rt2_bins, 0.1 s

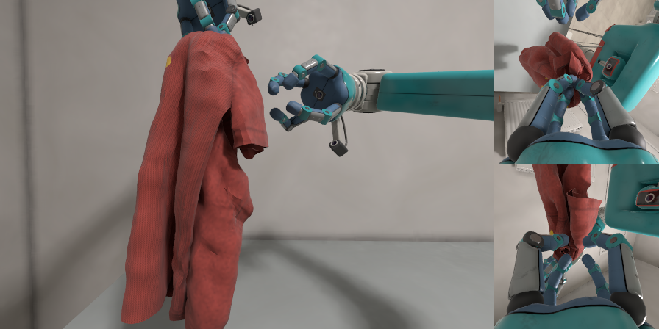R 471 -28 403, -59 79 -20, -64 -31 70, 30, tips 0 -23 121, 20 0 119, 0 20 119, -20 0 119. L 454 57 470, -49 -28 -82, -15 -91 40, 0, tips 0 2 122, 7 0 125, 0 -11 124, -8 0 125. Base. Head 3 2. Camera 168 5 326, 100 5 -4, 5 -100 0

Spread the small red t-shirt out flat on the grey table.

0 125 133 127 127 127 130 150 128 128 128 128 128 128 128 128 128 128 128 128 128 128 128 128 128 128 255 128 128 128 128 128 128 128 128 128 128 128 128 128 128 128 128 128
